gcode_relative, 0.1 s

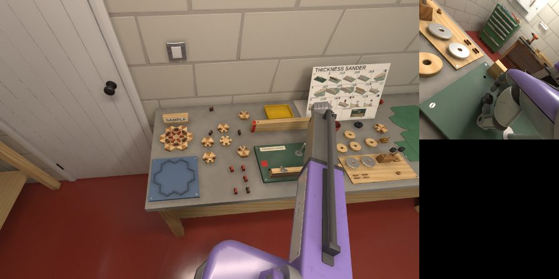R 693 -136 31, 0 0 -100, -82 -58 0, 15, tips 17 24 104, 17 72 105, 6 36 87, -8 31 78, -18 32 70. Base. Camera 27 196 831, 57 20 -80, 33 -94 0

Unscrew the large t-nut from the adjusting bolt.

G91 G1 X0.0 Y0.0 Z0.0 A0.0 B0.0 C0.0 S8.3
